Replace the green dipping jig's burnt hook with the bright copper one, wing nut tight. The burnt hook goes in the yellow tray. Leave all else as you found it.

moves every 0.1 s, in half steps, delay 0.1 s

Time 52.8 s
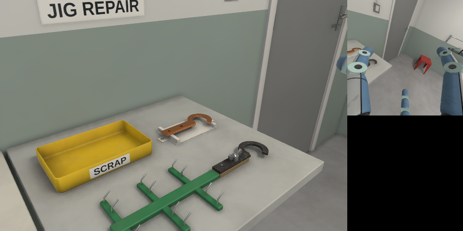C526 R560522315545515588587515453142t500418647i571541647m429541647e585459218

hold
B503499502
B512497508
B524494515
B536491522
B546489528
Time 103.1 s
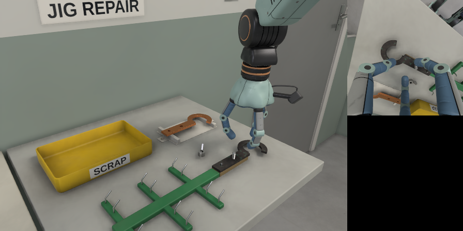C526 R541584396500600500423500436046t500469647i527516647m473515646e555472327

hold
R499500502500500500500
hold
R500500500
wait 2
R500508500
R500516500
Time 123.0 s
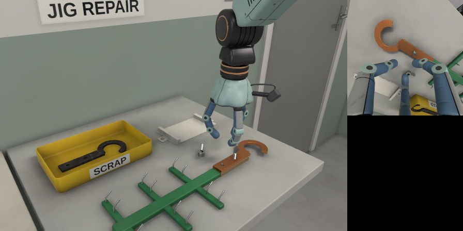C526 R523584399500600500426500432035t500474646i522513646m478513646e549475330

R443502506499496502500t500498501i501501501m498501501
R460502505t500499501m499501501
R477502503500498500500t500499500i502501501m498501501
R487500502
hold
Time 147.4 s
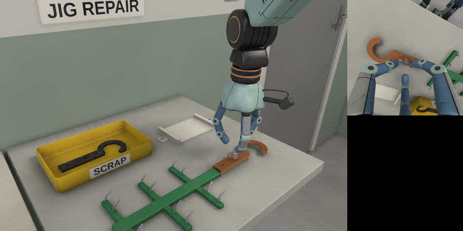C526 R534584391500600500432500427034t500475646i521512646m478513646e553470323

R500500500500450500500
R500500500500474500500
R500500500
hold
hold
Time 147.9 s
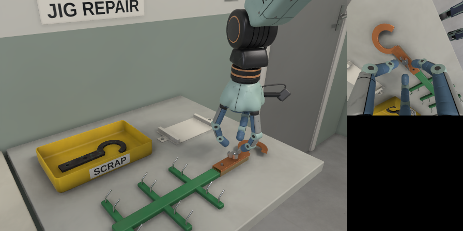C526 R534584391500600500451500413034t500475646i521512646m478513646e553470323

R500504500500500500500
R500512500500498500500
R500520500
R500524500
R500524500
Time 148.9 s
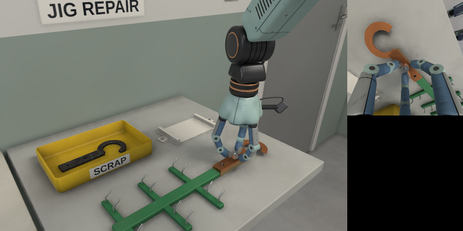C526 R534591391500600500452500412024t500479646i517510645m483510646e552473327

Rt500503501m502499501
Rt500504500i497498500m503498500
Rt500502499i498499499m503498499
Rt500503498i496498498m505498498
Rt500504498i496498498m505497497
Rt500503499i498499499m504498498
Rt500503499i497498499m505498498
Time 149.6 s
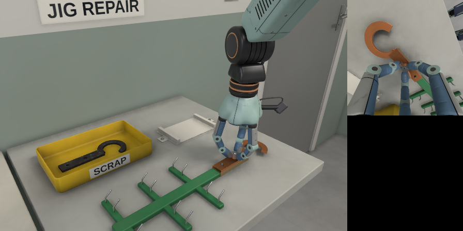C526 R534591391500600500452500412017t500483646i513507645m486508646e552473327

Rt500504498i496498498m505497497
Rt500505498i495497498m507497497
R501500498500502500500t500506497i493496496m508496495
R501500498500516500500t500504498i496498498m506497497
R500500500500536500500t500504498i495497497m506497497
R500498500500564500500t500503499i496498498m505498498
R500498500500590500500
R500500500500600500500
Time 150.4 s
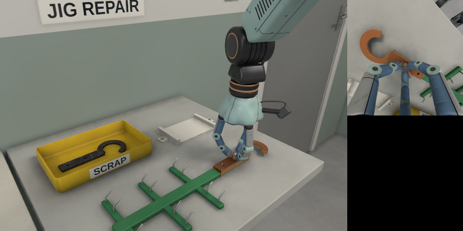C526 R534591391500600500418500442016t500483646i514507645m487508645e552473327

R500500500500604500500
R500498500500602500500
R500498500500604500500i494498497m505497497
R500500500499604502500i495498498m504497498
R500500500499602502500
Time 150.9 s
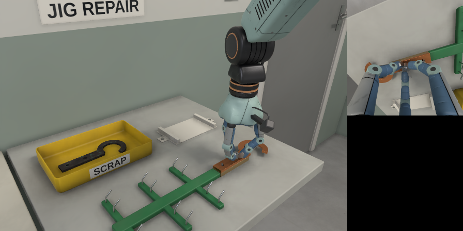C526 R534591391500600500406500534016t500483646i514507645m487507645e552473327

R500498500500604500500
R500498500500604500500
R500500500500604500500
R500500500500604500500
R500498500500602500500t500504498i493498497m505497497
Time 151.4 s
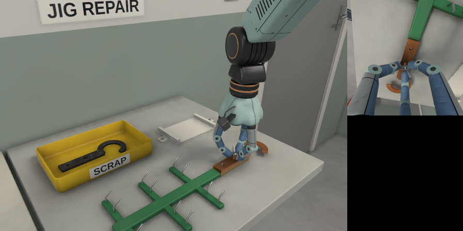C526 R534591391500600500484500599016t500483646i515507645m487507645e552473327

R500498500500602500500t500503499i494499498m504498498
R499500502500604500500
R499500502500604500500
R500498500502602501500t500504498i494498497m505498497
R500500500502604501500t500505498i493497497m506497497
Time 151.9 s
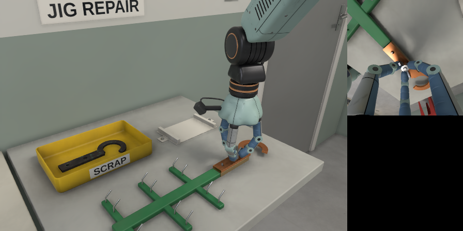C526 R534591390500600501573499569015t500483646i514506645m487506645e552473327

R499500502499602502500t500504498i494498497m505498498
R499498502499602502500t500503499i495499498m504499499
R502498501500602500500t500503498i494498497m504498498
R502500501500604500500
R500500500500604500500t500504498i493498497m506498497
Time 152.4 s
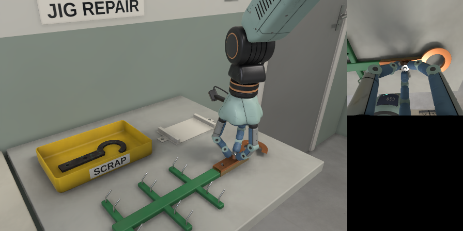C526 R534591391500600500599500489015t500483645i514506645m487506645e552473327

R500498500500602500500t500505497i492497496m507497496
R502498501500602500500t500506497
R502498501500600500500t500503499i495499498m504499498
R502498501500576500500t500504499i494498498m505498498
R500498500500550500500t500502499i495499498m504499498
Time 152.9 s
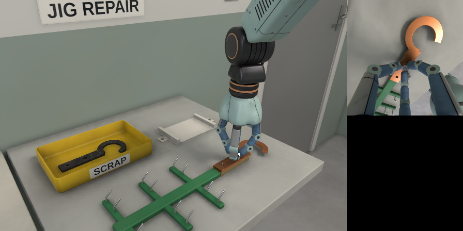C526 R534591391500600500555500416015t500483645i514507645m487506645e552473327

R500498500500526500500t500500499i498500499m501501499
R500496500t500495501i504503501m496504501
R500490500t500492501i507505501m492506501
R500486500500500500500t500492502i507506501m491506502
R501482498t500495501i505504501m494504501
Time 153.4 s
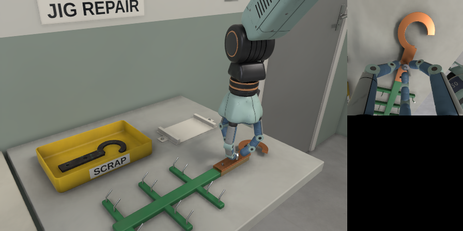C526 R534590391500600500545500411029t500477646i519511646m481511646e552472326

R501476498500498500500
R500474500500484500500m499500500
R500478500500464500500
R500486500500436500500
R499494502500410500500
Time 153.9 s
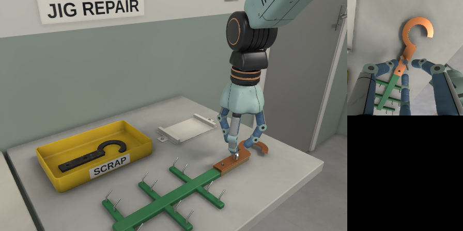C526 R534584390500600500567500426034t500475647i521513647m478512646e553470323

R499500502500400500500
R500502500500400500500
R501500498500396500500
R500500500500396500500
R500500500500398500500
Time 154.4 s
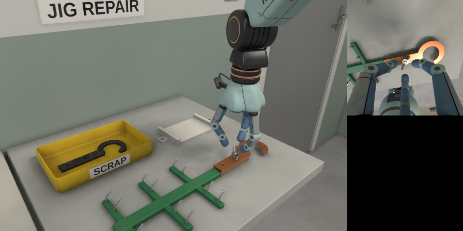C526 R534584391500600500599500511034t500475647i521513647m478512646e553470323

R500500500500396500500
R500500500500398500500
R500500500500396500500
R500500500500398500500
R502500501500398500500
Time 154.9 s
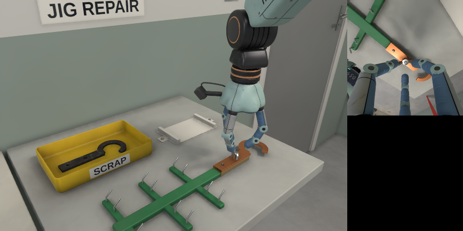C526 R534584391500600500538500593034t500475647i521513647m478512646e553470323

R502500501500398500500
R500500500502398501500
R500500500502396501500
R500500500501398498500
R500500500501398498500
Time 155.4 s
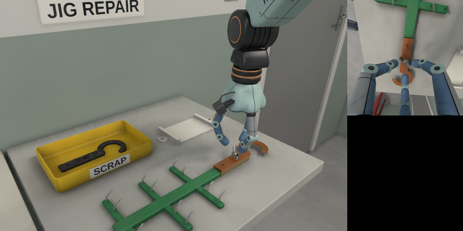C526 R534584391500600500454500589034t500475647i521513647m478512646e553470323

R500500500500396500500
R500500500500398500500
R500500500500400500500
R500500500501396498500
R500500500501396498500
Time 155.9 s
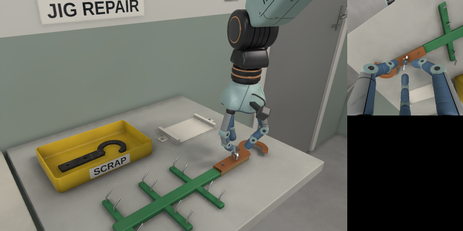C526 R534584391500600500401500513034t500475647i521513647m478512646e553470323

R500500500500396500500
R500500500500396500500
R500500500500398500500
R500500500500402500500
R500500500500424500500
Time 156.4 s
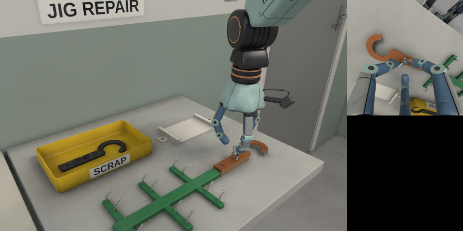C526 R534584391500600500438499422034t500475647i521513647m478512646e553471323

R500500500500452500500
R500500500500476500500
hold
hold
R500504500
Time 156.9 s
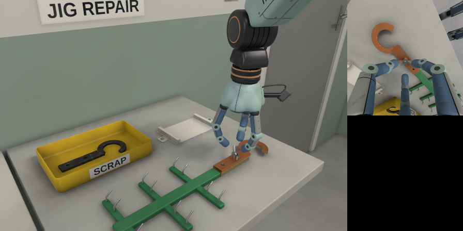C526 R534584391500600499451499413034t500475647i521513647m478512646e553471323

R502510501500502500500
R502520501
R502526501
R500526500
R500522500t500506500i495497500m505498500
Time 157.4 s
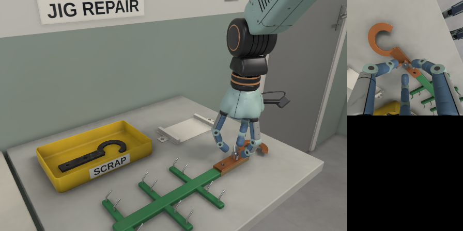C526 R534590391500600499450499413034t500475647i521513647m478512646e553472326

R500516500m509495500
R500510500m504498500
Rt500506500i495497500m504498500
Rt500503499i497498499m502499499
Rt500506498i493496497m507496497
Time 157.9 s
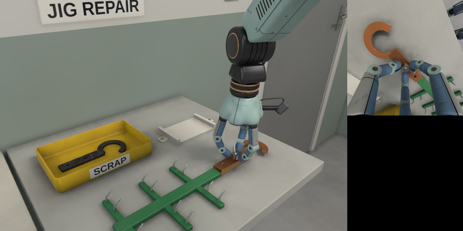C526 R534592391500600499450499413019t500483647i515509647m484509646e552473327

Rt500502499i497498499m502499499
R500500500500504500500t500505499i494497498m505497498
R500500500500516500500t500507497i491495496m509495496
R500500500500534500500
R500500500500564500500t500504498i494497497m507496497
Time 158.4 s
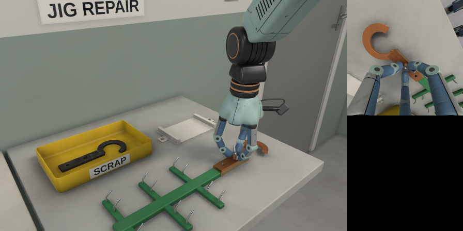C526 R534592391500600499439499421014t500486646i513506646m486509646e552473327

R500500500500590500500i493498497
R500500500500602500500i492499496
R500500500500604500500m506494496
R500500500500602500500t500504498i490499496
R500500500500602500500
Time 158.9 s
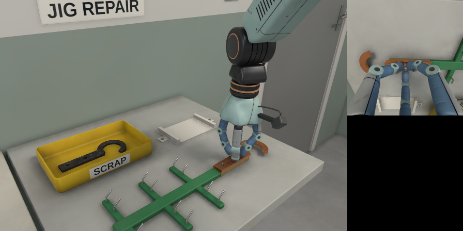C526 R534592391500600500400500499014t500486646i514506646m487509646e552473327

R500500500500604500500t500505498m507494496
R501500503500604500500i489498495m508493496
R501500503499602502500t500506497i488498494m508493495
R502498501499604502500
R502498501500602500500
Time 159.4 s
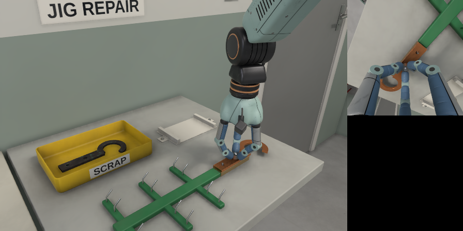C526 R534592391500600500442500581013t500486645i513506646m487508645e552473327

R502500501500604500500
R500498500500604500500
R502498501500604500500
R502498501500602500500
R500498500499602502500
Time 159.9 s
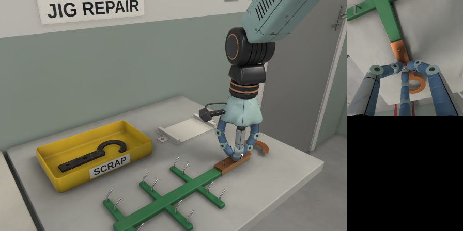C526 R534592391500600500534500594013t500486645i513506645m487507645e552473327

R500498500499602502500
R500498500500604500500i488499495m509495495
R500498500500602500500
R500498500500602500500
R501498498500606500500
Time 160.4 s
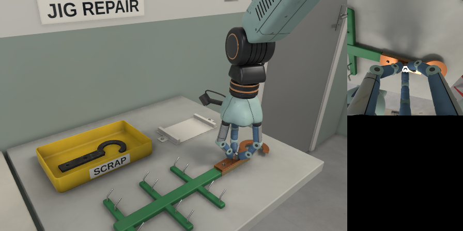C526 R534592391500600500596500527013t500486645i513507646m487508645e552473327

R501498498500606500500
R501498498500602500500
R500498500500602500500
R500498500500604500500
R500498500500598500500t500505498i487499494
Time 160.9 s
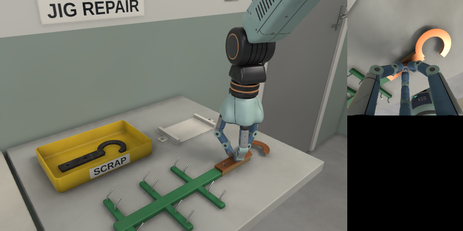C526 R534592391500600500576500435013t500487645i513507646m487508645e552473327

R498498499500576500500i487499495
R498498499500550500500t500503498i491498496m507496496
R498496499500524500500t500501499i497500499m502498499
R498494499t500499500i501500500m499500500
R498490499t500497500i502502500m497501500
